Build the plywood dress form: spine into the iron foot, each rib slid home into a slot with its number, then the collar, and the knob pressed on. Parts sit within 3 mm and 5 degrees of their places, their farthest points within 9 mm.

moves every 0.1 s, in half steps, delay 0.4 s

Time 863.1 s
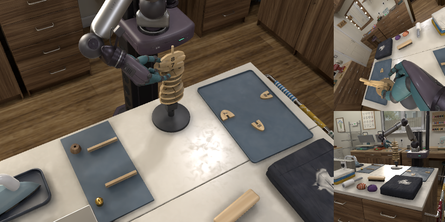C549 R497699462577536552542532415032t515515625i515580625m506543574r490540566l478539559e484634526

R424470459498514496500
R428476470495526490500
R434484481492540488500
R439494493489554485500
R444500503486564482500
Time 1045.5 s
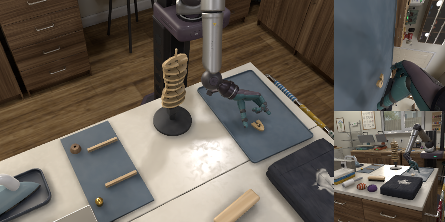C549 R587762463544559432584500554072t515488623i516605624m506544579r490540575l479538577e539655528

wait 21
Rt500507501i499487501
Rt500511501i499483501
Rt500514501i500485501
Rt500512500i500487500
Rt500512500i500494500
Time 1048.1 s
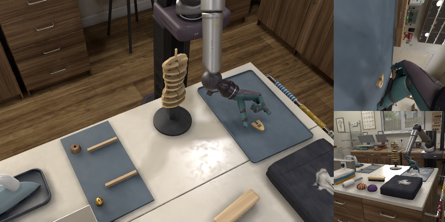C549 R587762463544559432584500554070t515489623i516604624m506543574r490540566l478539560e539655528

Rt500512500i500495500
Rt500502500i500497500
Rt501504500i501492500m500500499r500500498l501500498
Rt500503500i500498500m500500501r501500500l501500500
Rm500500501
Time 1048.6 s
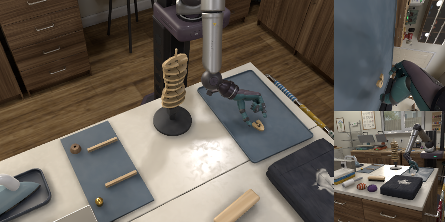C549 R587762463544559432584500554041t515507624i515582625m506543574r490540566l478539560e539655528

Rr500500501
hold
hold
hold
hold
hold
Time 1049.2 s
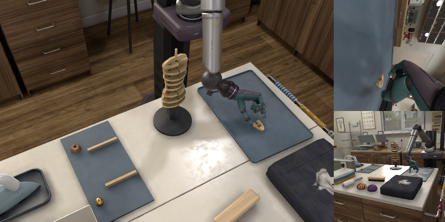C549 R587762463544559432584500554031t515515625i515578625m506543575r490540566l479539560e539655528

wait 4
R499500501
R499506501
R499514501
R500524503
R501530501
R501528501
R500524503
hold
R499506501
hold
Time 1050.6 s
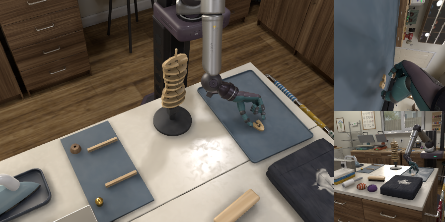C549 R587765463544559432584500554031t515515625i515578625m506543575r490540566l479539560e539657526

Rt502505500i501495500
hold
Rt502505500
Rt502505500i501495500
hold
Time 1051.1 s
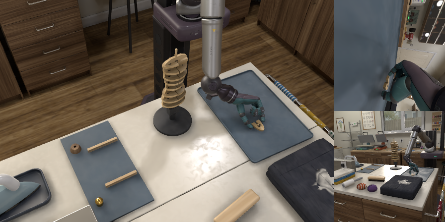C549 R587768463544558432584500554031t513515624i514578625m506543575r490540566l479539560e539659525

Rt502505500i501495500
Rt502505500i501494500
Rt502505500
Rt502505500i501494500
Rt502505500i501493500
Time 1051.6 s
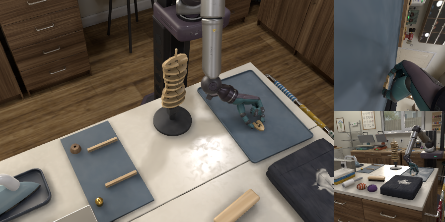C549 R587768463544558432584499554024t513520625i514575625m506543575r490540566l479539560e539659525

Rt502503499i501495499
Rt502507498i501491498m500500498r500501498l500500498
Rt502512497i502487497m500500497r500500497
Rm500500497r500500497l501500497
Rm500500497r500500497
Rm500500497r500500497l501500497
Rm500500497r500500497
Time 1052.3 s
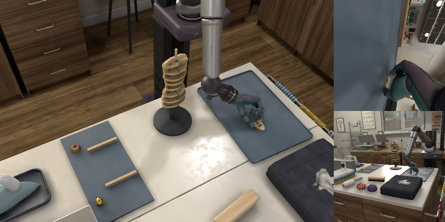C549 R587768463544558432584499554019t513524624i514572626m506543574r490540566l479539559e539659525

hold
Rm500500497r500501497l500500498
hold
Rm500500497r500501498l500500498
R499500501
R499490501m500501498r499501498l500501499
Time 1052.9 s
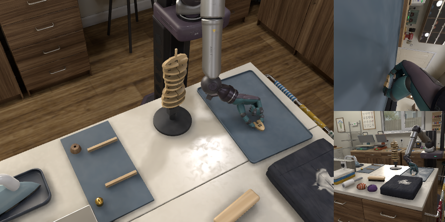C549 R587768463544558432584499554018t513525624i514572625m506543568r490540560l479539555e539659525

R497478503500498500500
R497464503500494500500i502489498m500501498r499501499l500501499
R499456504500484500500t501507499i501493499m500501499r500502499l500501499
R499458507500468500500t501505499i501495499m500500501r500501501l500501500
R502464513501452501500i500495499m500500502r500500502l500500501
R501472520501438501500m500499503l501499502
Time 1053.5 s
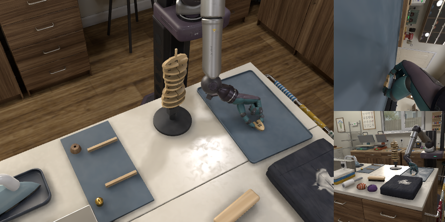C549 R587767463544559432584500554018t514525624i515572625m506544564r490541556l479540552e539658525

R503478530500428503500r500499502
R501488544500420503500
R500496554501418501500t500507499i501493499e508544473
R496508558500418500500t500508499i501492499
R492516554501420499500t500509498i501491498m500501499r500501499l500501499
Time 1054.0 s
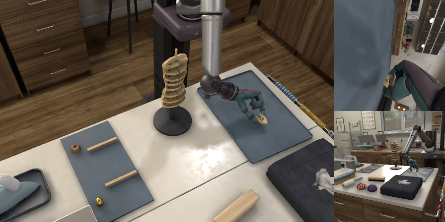C549 R588760465558559443571500571019t514524624i515572625m506544565r490542558l478541552e539657526

R492522544501428499500t501510498i501490498m500501498r500501498
R493526534501440499500t501511498i501489498m500501498l500501498
R496526523501456499500m500500498r500501498
R497524516501472499500t501508498i501493499
R498522509501484499500t500505499i501495499m500500501r500500501l500500501
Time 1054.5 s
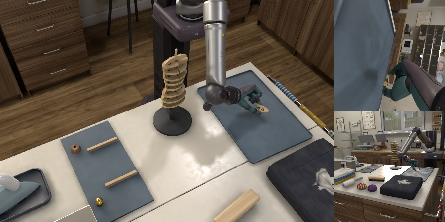C549 R589759475578559479525500597019t514524624i515572625m506544566r490542559l479541553e541665521

R499518504
R499518504m500499502r500499502l501499502
R500514503t501506499m500499502
hold
hold
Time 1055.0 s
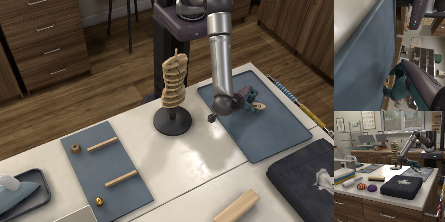C549 R588764481581558504496499600019t514524624i515572625m506545564r490543557l478541551e544674517

hold
hold
Rt500504500i501497500
Rt500501500i500499500
Rt500498500i500501500
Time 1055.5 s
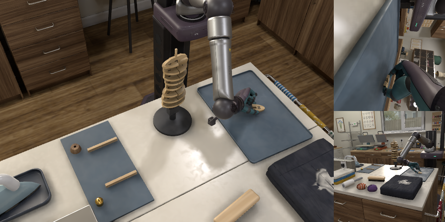C549 R588767481581558505495499600019t514524624i515572625m506544566r490542559l479540553e544676516

Rt500496500i500503500
Rt500492500i500507500m500500501r500500501l500500501
Rt501491500i500507500m500500504r500500502l500499502
Rm500500506r500501503l501498503
Rt501497500m500500505r500501503l501498503
Rm500500504r500500502
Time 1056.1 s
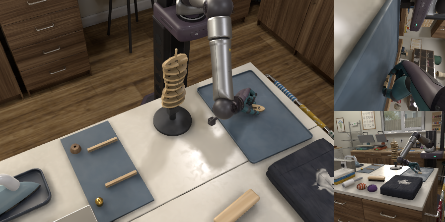C549 R588767481581558505495499600021t514522625i515573625m506544566r490542559l479540553e544676516

Rr499500502l500500502
hold
R499498501r500499501
R499496501r500499501l500501501
hold
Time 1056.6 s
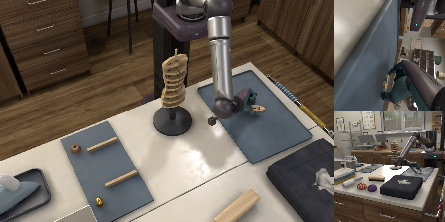C549 R588767481581558505495499600034t515513625i515580625m506544572r490543562l479538557e544676516

R499492501r500499501
R499484501
R499472501500502500500t500502500i500498500r500499501
R500460503499506499500t500506499i500494499m500500499r500499500l500500499
R500454503499512499500t500501500i500499500m500500501r500499501l500500501
R500456506499526499500t500500499i500501500r500500501
R499464507499540499500t500499500
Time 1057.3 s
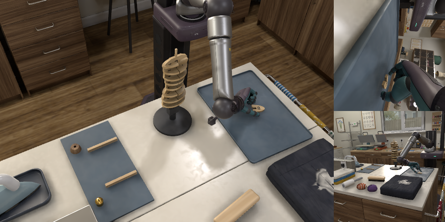C549 R588766481581558505495499600034t515513625i515580625m506544574r490541565l479539559e544676517

R502472510499556499500
R502478513500568500500m500500499
R505482512500576500500
R505484512501580499500
R505488512501582499500
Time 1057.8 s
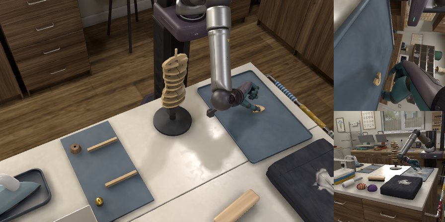C549 R589759481582558496506500600031t515515624i515579625m506544575r490540566l478539560e543667520

R503490511501582499500
R505492510501582499500e486442552
R505494510501582499500
R508494510501582499500
R508496510501582499500
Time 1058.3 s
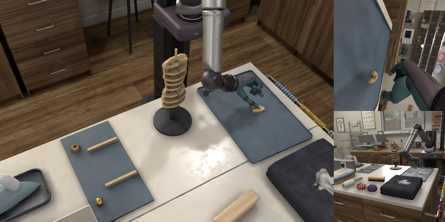C549 R590755481571557458551499586031t515515624i515579625m506544574r490540566l478539560e539653530

R508496510501580499500
R506498508501582499500
R507500507501582499500
R509500505501582499500
R507500504501582499500
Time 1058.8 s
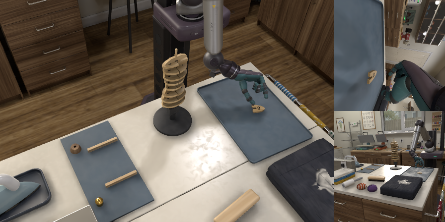C549 R590754481540556428588498547031t515515624i515579625m506544574r490540566l478539560e538643540

R507500501501582499500
R507500501500584500500
R507500498499584499500
R508500497499584499500
R508500497499584499500
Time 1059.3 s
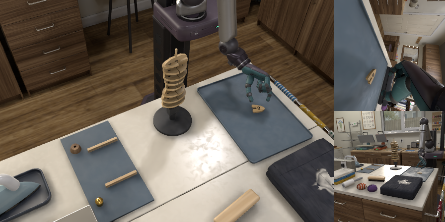C549 R591754481499557418600496496031t515515624i515579625m506544574r490540566l478539560e549639547

R510500495500584500500
R510504495500584500500e572540516
R508506494500582500500
R508510494501582501500
R505512494504582501500
